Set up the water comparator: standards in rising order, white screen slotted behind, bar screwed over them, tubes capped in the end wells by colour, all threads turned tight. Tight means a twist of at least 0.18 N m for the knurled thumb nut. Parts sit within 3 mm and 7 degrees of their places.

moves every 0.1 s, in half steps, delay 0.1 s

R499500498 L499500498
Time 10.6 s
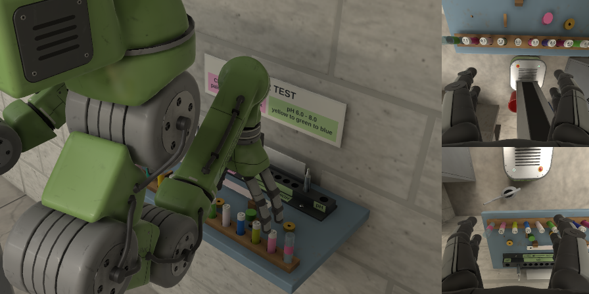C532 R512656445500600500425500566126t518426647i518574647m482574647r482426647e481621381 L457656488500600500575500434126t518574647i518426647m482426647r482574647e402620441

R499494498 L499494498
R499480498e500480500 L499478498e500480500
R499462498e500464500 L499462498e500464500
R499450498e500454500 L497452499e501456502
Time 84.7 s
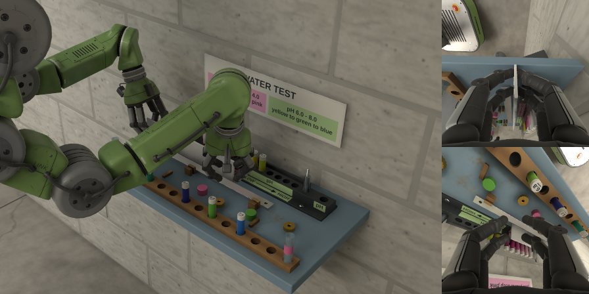C532 R504668484502593536400500505023t519480647i518519647m482519646r482481646e439629422 L458684556528593476565500576000t518506646i518492646m482493646r482506646e387625514

R461512449498512501500
R478522470m500501500
R493532488
R499524498
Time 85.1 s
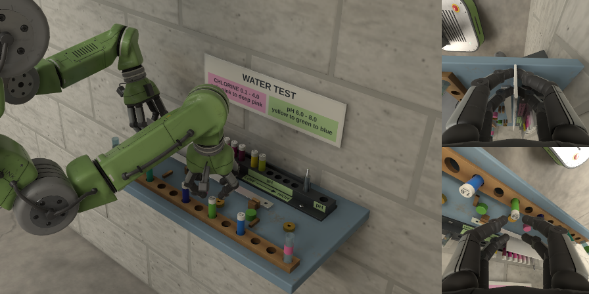C532 R499671477504593536401500511023t519480647i518519647m482519646r482481647e432630417 L458684556528593476565500576000t518506646i518492646m482493646r482506646e387625515

R500508500
hold
hold
hold
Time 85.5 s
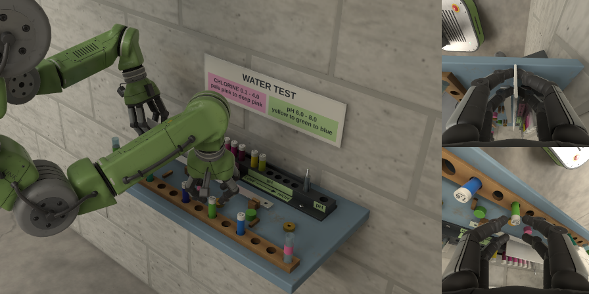C532 R499673477504593535401500510023t519480647i518519647m482519646r482481647e431631417 L458684556528593476565500576000t518506646i518492646m482493646r482506646e387625514

hold
hold
hold
hold
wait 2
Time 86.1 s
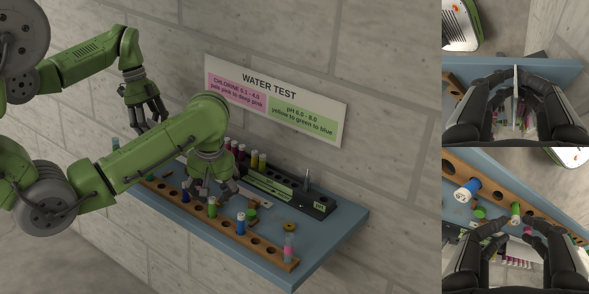C532 R499673477504593535401500510023t519480647i518519647m482519646r482481647e431631417 L458684556528593476565500576000t518506646i518492646m482493646r482506646e387625514

R497500499t500505500i500495500m500496500r500505500
Rr500506500
Rt500506500i500494500m500495500r500506500
Rt500505500i500494500m500495500r500505500
Rt500501499i500499499m500495500
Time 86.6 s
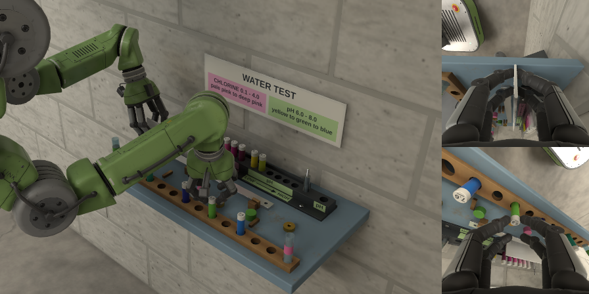C532 R499674477504593535401500510013t519486647i518515647m482514646r482487647e431631417 L458684556528593476565500576000t518506646i518492646m482493646r482506646e387625514

R497496499t500503498i500495498m500498499r500504498
R497482499t500508497i500489495m500493497r500509496
R500466500t500512495i500483493m500488494r500514493
R508466509t500512495i500482492m500487494r500513494 Lt500481490m500527484r500472483
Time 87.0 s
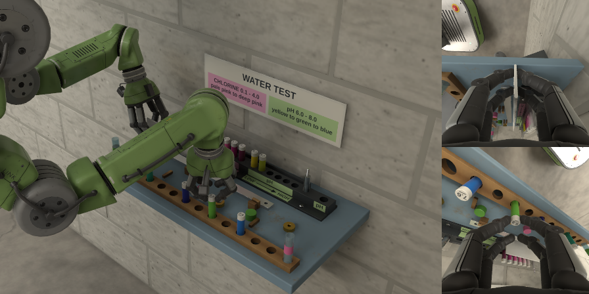C532 R499670478504593535401500510011t519487646i518514647m482508644r482495644e432630417 L458684556528593476565500576000t518506646i518492646m482493646r482506646e387625514

R520474522500498500500t500512495i500481492e532486519 Le501500502
R540484544501494502500m500491496
R559488562500490500500
R572490576500488500500
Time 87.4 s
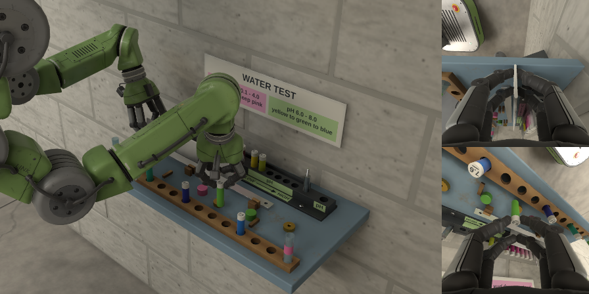C532 R507667486502594535400500507010t519487646i518514646m482507644r482496643e443627424 L458684556528593476565500576000t518506646i518492646m482493646r482506646e387626514

R576490581502488499500
R577488582502490499500
R575488579501490497500
R568486573501490497500
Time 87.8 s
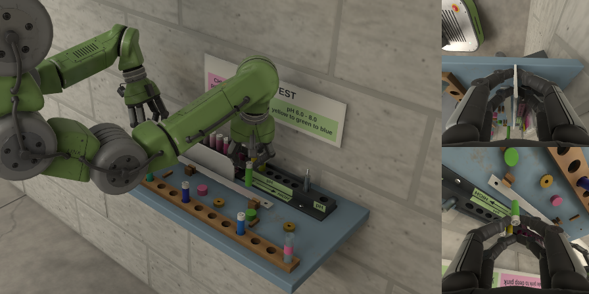C532 R523665503498594535400499498010t519487646i518514646m482507644r482496643e461621437 L458685556528593476565500576000t518506646i518492646m482493646r482506646e387626514

R559490562501490497500
R537500541
R518510521
R504510505502500499500
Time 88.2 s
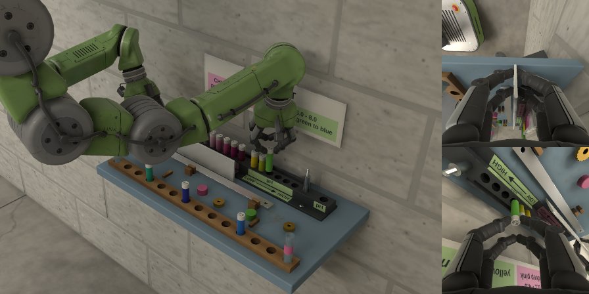C532 R531665513497594535400499494010t519487646i518514646m482507644r482496643e471616445 L458685556528593476565500576000t518506646i518492646m482493646r482506646e387626514

R500500500
hold
hold
R497504499
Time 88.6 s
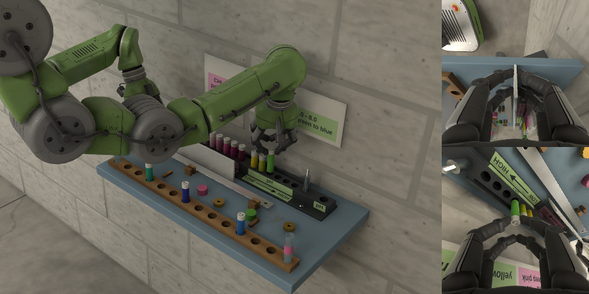C532 R532665513497593536400500493010t519487646i518514646m482507644r482496643e471616445 L458684556528593476565500576000t518506646i518492646m482493646r482506646e387626514

R497510499
R497520499
R499524498
R499524498
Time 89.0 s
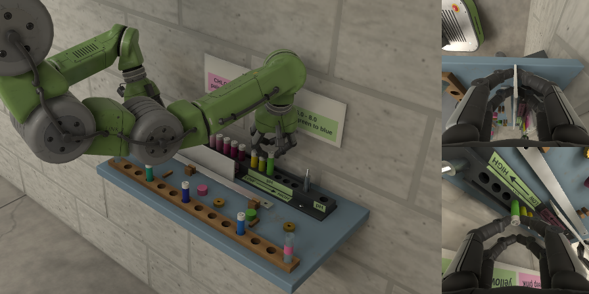C532 R532669513497593536400500493010t519487646i518514646m482507644r482496643e471617445 L458684556528593476565500576000t518506646i518492646m482493646r482506646e387626514

R497520499
R497510499
hold
hold
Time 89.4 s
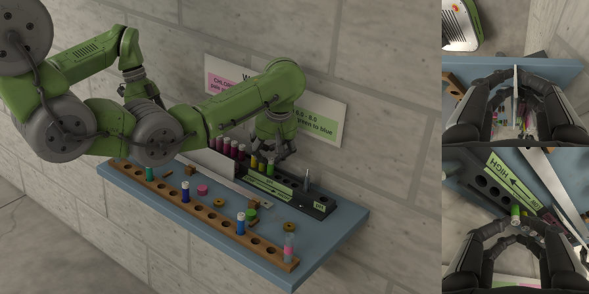C532 R532672513497593536400500493010t519487646i518514646m482507644r482496643e471617445 L458684556528593476565500576000t518506646i518492646m482493646r482506646e387626514

Rt500509497i500486495m500493497r500507497
Rt500503499i500495498m500498499r500502499
R497496499t500499500i500501500m500501500r500499500
R497494499i500501500m500501500r500499500
R497478497t500498500i500502500m500502500r500498500
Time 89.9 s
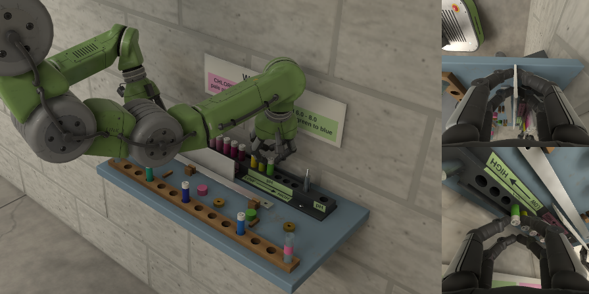C532 R532672513497593536400500494014t519486647i518515647m482509644r482494644e471617445 L458684556528593476565500576000t518506646i518492646m482493646r482506646e387626514

R490462498t500498500i500502500m500502500r500498500
R471458497t500495500i500504500m500505501r500493501
R445468498500504500500t500497500m500507502r500490502
R418484496500506500500t500498500m500507502r500490502
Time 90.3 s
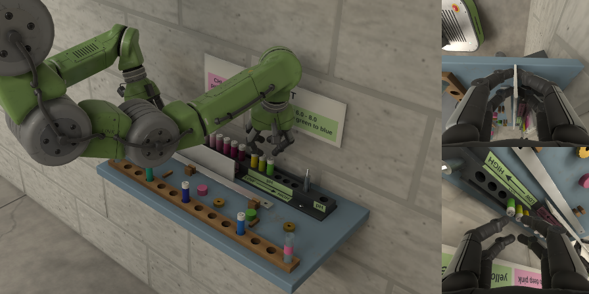C532 R526665513498593536400500495021t519481647i518519647m482513645r482488645e466618444 L458685556528593476565500576000t518506646i518492646m482493646r482506646e387626514

R398496496500508500500
R387502496500508500500m500504501r500496501
R385504495498506501500
R385504495499506503500
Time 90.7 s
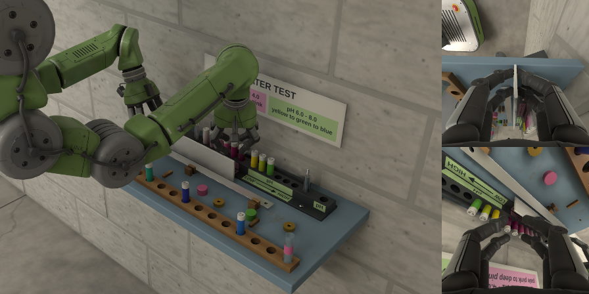C532 R504665512501593536400501500022t519481647i518520647m482519646r482482646e451625436 L458684556528593476565500576000t518506646i518492646m482493646r482506646e387626514

R387504496501508502500
R387506496501508502500r500499500
R387504494500506500500
R387504494500506500500
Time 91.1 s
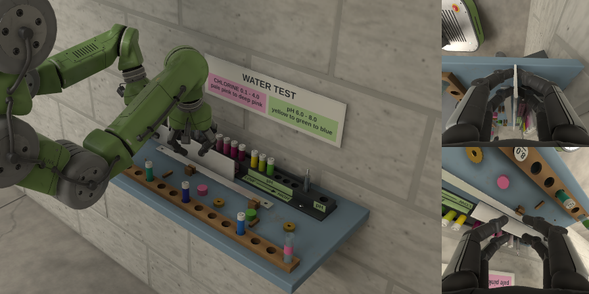C532 R481666511503593536400501506022t519481647i518520647m482519647r482481646e438629427 L458684556528593476565500576000t518506646i518492646m482493646r482506646e387626514

R391506495501508502500
R411512497
R437520496499504503500
R466530497
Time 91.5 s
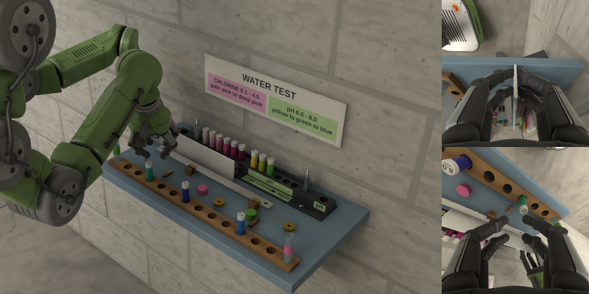C532 R462668510504593536401501511022t519481647i518520647m482519647r482481646e431631420 L458684556528593476565500576000t518506646i518492646m482493646r482506646e387626514

R487536499
R497526499
R499510498
hold
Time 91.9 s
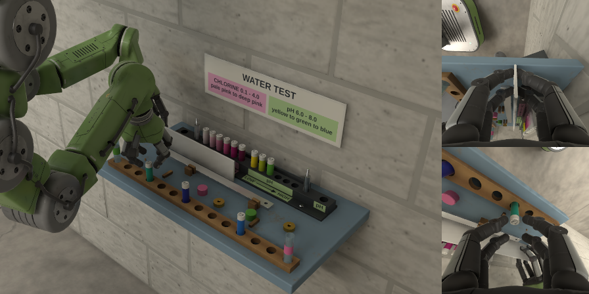C532 R461673510504594535401500511022t519481647i518520647m482519647r482481646e431632418 L458685556528593476565500576000t518506646i518492646m482493646r482506646e387626514

hold
R498500496t500506500i500494500m500495500r500504500
R500504496
Rt500506500i500494499m500495500r500504500
Rt500504500i500494499m500495500r500505500
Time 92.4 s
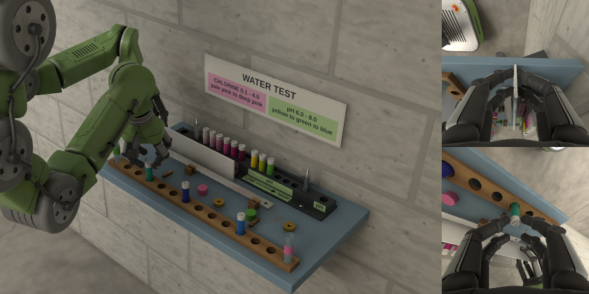C532 R461674510504593535401500511014t519486647i518516647m482515647r482484646e431633418 L458684556528593476565500576000t518506646i518492646m482493646r482506646e387626514

Rt500500499i500499499m500496500
R498496496t500502499i500498499m500499500r500502500
R498478496t500507498i500492497m500495498r500505498
R502460499t500511496i500486495m500489495r500510495
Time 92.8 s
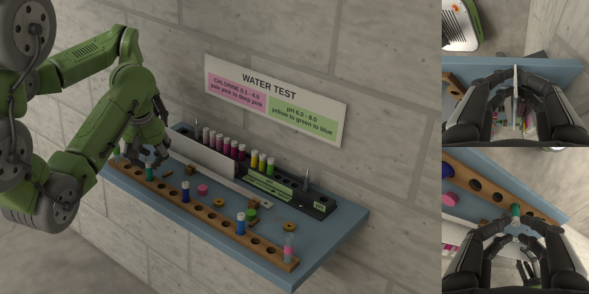C532 R461674510504594535401500511013t519486647i518515647m482512647r482487646e431632418 L458684556528593476565500576000t518506646i518492646m482493646r482506646e387626514

R517452499502498499500t500513494i500481492m500485493r500514493
R537454495r500510495
R568460490500496500500t500512495i500481492r500509496
R594466490500494500500
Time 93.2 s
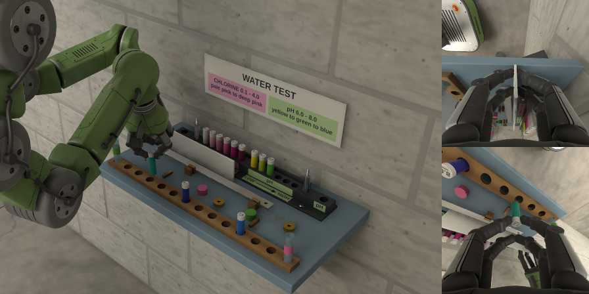C532 R466664509503593536400500510010t519489646i518514647m482505644r482493643e433630422 L458684556528593476565500576000t518506646i518492646m482493646r482506646e387626514

R606470489500492500500
R607470487499492498500
R607470487499492498500
R606470487499492498500
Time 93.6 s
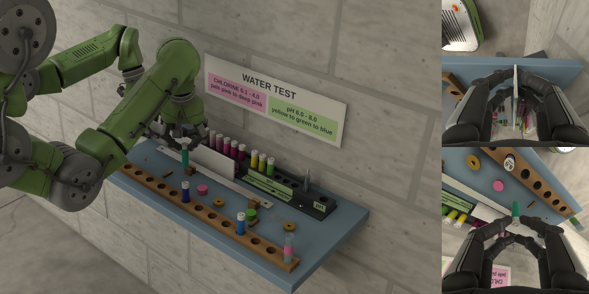C532 R488658507501593536400500504010t519488647i518514647m482505644r482493643e443626430 L458685556528593476565500576000t518506646i518492646m482493646r482506646e387626514

R606468487499494498500
R607468487499494498500e571458533 Le501500502
R607468487500494500500
R607472491500492500500
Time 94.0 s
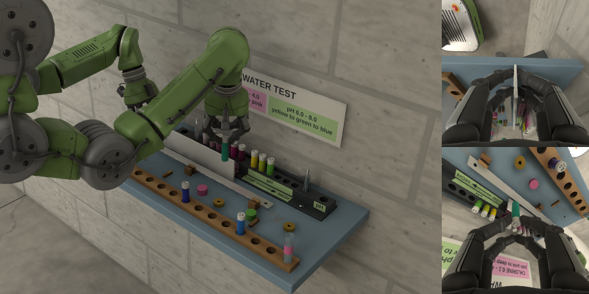C532 R511652505499593536400499498010t519488647i518514647m482505644r482493643e457618437 L458684556528593476565500576000t518506646i518492646m482493646r482506646e387626514

R605482505499494498500
R597496519501494497500
R571520524
R543542519
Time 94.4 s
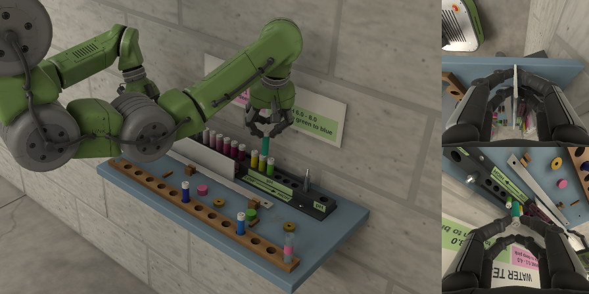C532 R532650507496593536400499493010t519488647i518514647m482505644r482493643e473610444 L458685556528593476565500576000t518506646i518492646m482493646r482506646e387626514

R516554511
R502554504
R494550501
R495544498499500498500
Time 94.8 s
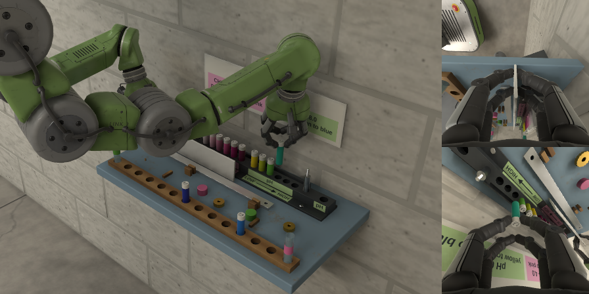C532 R537661509497593536400499493010t519488647i518514647m482505644r482493643e474613444 L458684556528593476565500576000t518506646i518492646m482493646r482506646e387626514

R496528500
hold
hold
hold
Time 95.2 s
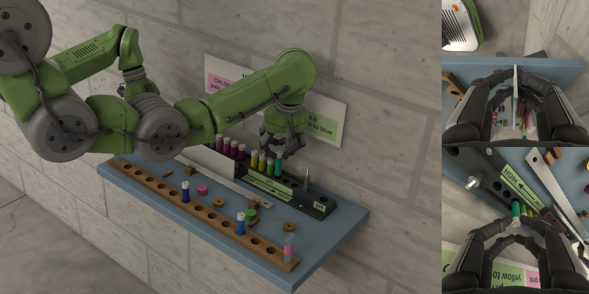C532 R536666509497593536400500493010t519488647i518514647m482505644r482493643e473614444 L458685556528593476565500576000t518506646i518492646m482493646r482506646e387626514

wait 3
R497498499
hold
hold
R498502496
R498508496
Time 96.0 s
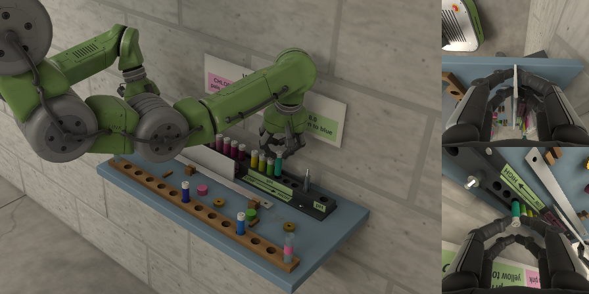C532 R536666509497593536400500493010t519488647i518514647m482505644r482493643e473614444 L458684556528593476565500576000t518506646i518492646m482493646r482506646e387626514

R498518496
R497524499
R497526499
R497522499
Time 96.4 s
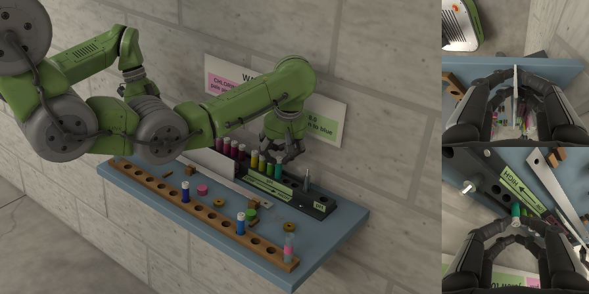C532 R536671509497593535400500493010t519488647i518514647m482505644r482493643e473616444 L458684556528593476565500576000t518506646i518492646m482493646r482506646e387626514

hold
hold
hold
Rt500506497i500490496m500496498r500504498
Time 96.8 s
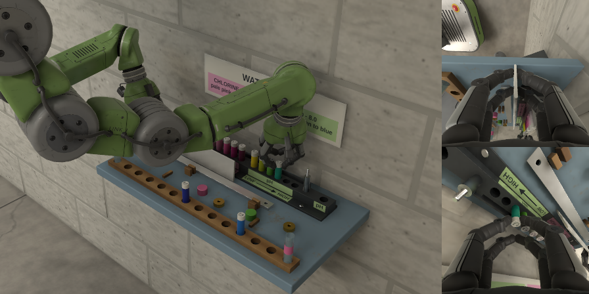C532 R536672509497593536400500493010t519488647i518514647m482505644r482493643e473616444 L458684556528593476565500576000t518506646i518492646m482493646r482506646e387626514

Rt501500500i500499500m500499500r500501500
Rt500499500i500501500m500501500r500499500
R497494499t500499500i500502500m500502500r500498500
R497482499t499498500i500502500m500502500r500498500
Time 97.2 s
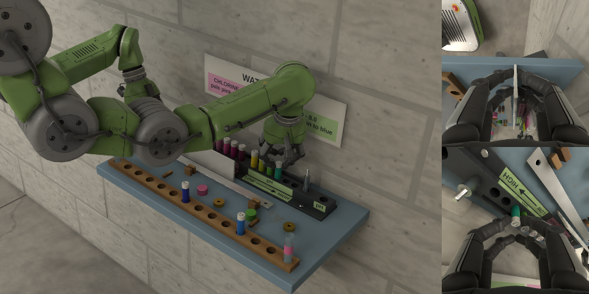C532 R536672509497593536400500493014t519486647i518516647m482507644r482492644e473616444 L458685556528593476565500576000t518506646i518492646m482493646r482506646e387626514

R496470495t500498500i500502500m500503500r500497500
R489470479500502500500t500495499i500504499m500508501r500493501
R479478461500504500500t500496500i500502500m500509502r500492502
R465490439500506500500t500497500m500508502r500493502
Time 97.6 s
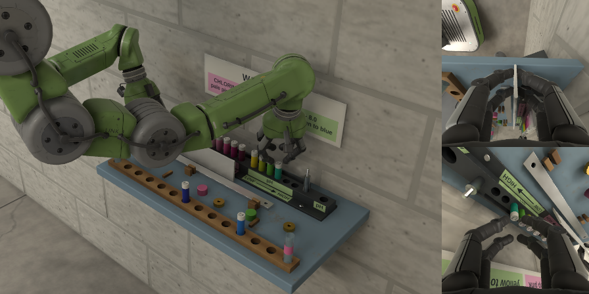C532 R534667505498593536400500495021t519482646i518519646m482513645r482486645e470617441 L458685556528593476565500576000t518506646i518492646m482493646r482506646e387626514

R458500422500508500500m500506502
R453504411500510500500r500497501
R451504410500510500500
R450504408499510503500m500501500
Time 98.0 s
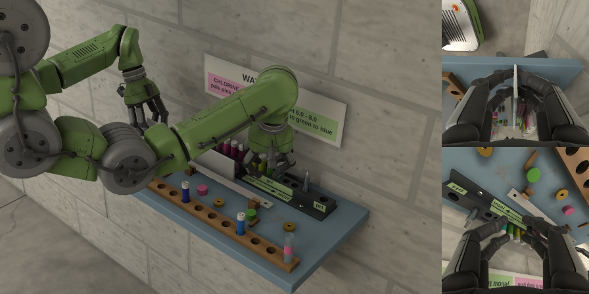C532 R526667488501593536400501501022t519481647i518519647m482519647r482481646e457624430 L458684555528593476565500576000t518506646i518492646m482493646r482506646e387626514

R452506408499510503500
R454506413498510501500
R457506420500508500500
R467506438500506500500
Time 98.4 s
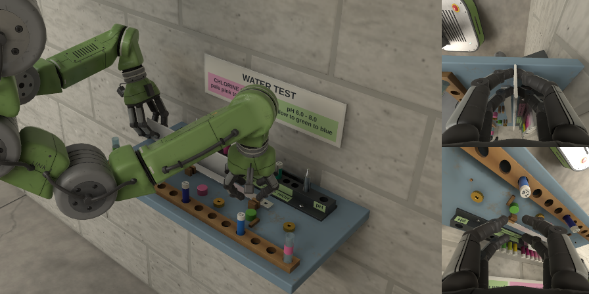C532 R516668470504593536400501509022t519481647i518519647m482519647r482481646e444627421 L458684556528593476565500576000t518506646i518492646m482493646r482506646e387626514

R477510457499504503500
R489520479
R495528493
R497520499
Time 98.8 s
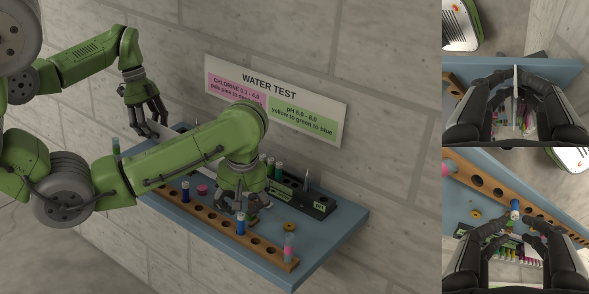C532 R514671464503593536401500510022t519481647i518519647m482519647r482481646e440628419 L458684556528593476565500576000t518506646i518492646m482493646r482506646e387626514

hold
R497500499
hold
Rt500503500i500496500m500497500r500502501
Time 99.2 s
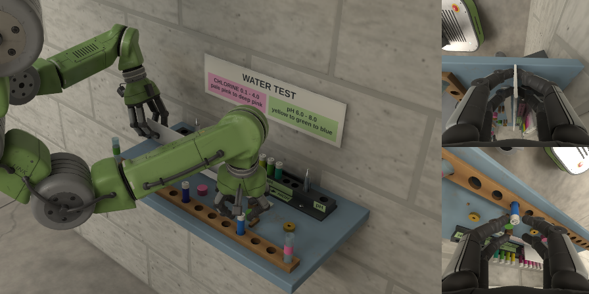C532 R514673464503593536401499510022t519481647i518519647m482519647r482481646e439629419 L458684556528593476565500576000t518506646i518492646m482493646r482506646e387626514

R499500498t500506500i500494500m500495500r500504501
R502502499i500494500m500495500r500505500
Rt500506500i500494500m500495500r500506500
Rt500502499i500497499m500498499r500502499
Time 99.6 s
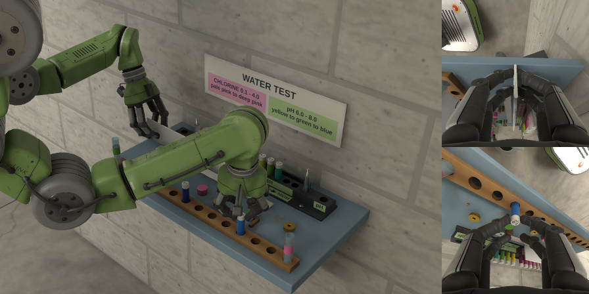C532 R514674464503593536401499510013t519486647i518515648m482514647r482486647e440629419 L458684556528593476565500576000t518506646i518492646m482493646r482506646e387626514

Rt500505497i500491496m500493497r500507497
R497496499t500509496i500484493m500488495r500512495
R497480499t500512495i500482492m500486494r500514494
R498460501
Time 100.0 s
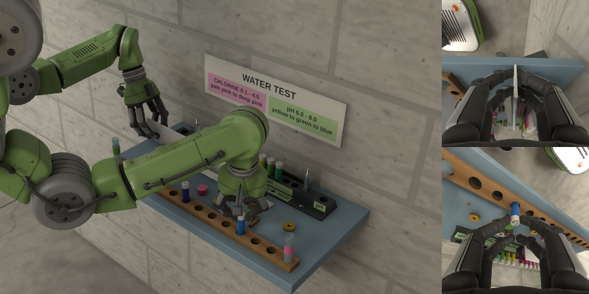C532 R514672464503593536401499510010t519487646i518513647m482506643r482494644e440629419 L458684556528593476565500576000t518506646i518492646m482493646r482506646e387626514

R507456512t500512495
R519462529500498500500
R534476555500492500500i500482492
R550488576500490500500
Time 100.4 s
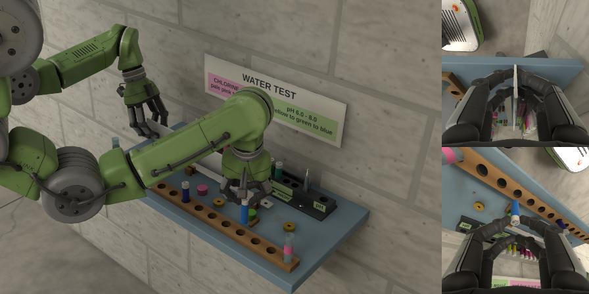C532 R518665470502593536400499508010t519487646i518513647m482506643r482494644e446626422 L458684555528593476565500576000t518506646i518492646m482493646r482506646e387626514

R558494588500490500500
R561494591501488497500
R562494593501488497500
R558492590502490499500
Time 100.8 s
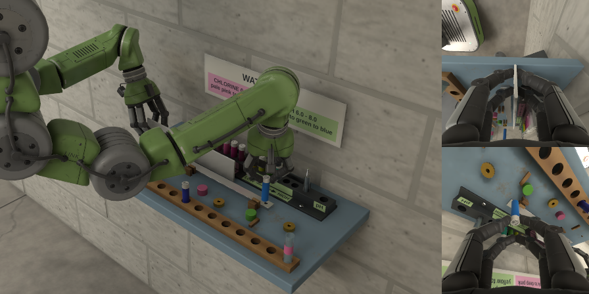C532 R530665489499594535400499499010t519487646i518513647m482506643r482494644e463621433 L458685556528593476565500576000t518506646i518492646m482493646r482506646e387626514

R553492582502490499500
R545494570501492497500
R529502546501494497500
R514510522
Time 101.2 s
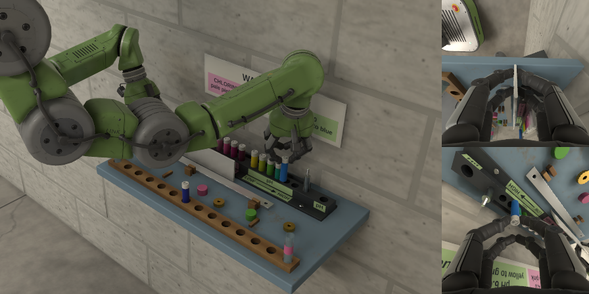C532 R540664504497594535400499493010t519487646i518513647m482506643r482494644e476614443 L458685556528593476565500576000t518506646i518492646m482493646r482506646e387626514

R502510506
R500502500
hold
hold
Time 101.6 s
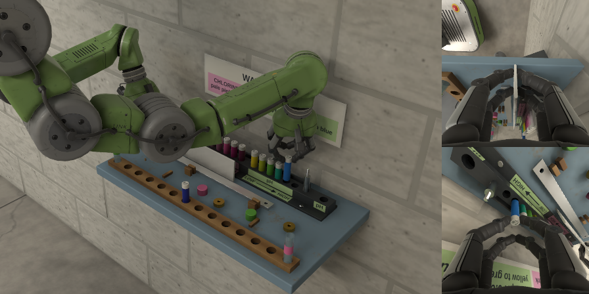C532 R541666505497593535400500493010t519487646i518513647m482506643r482494644e476614443 L458684555528593476565500576000t518506646i518492646m482493646r482506646e387626514

R497504499
R498510501
R498518501
R497524499
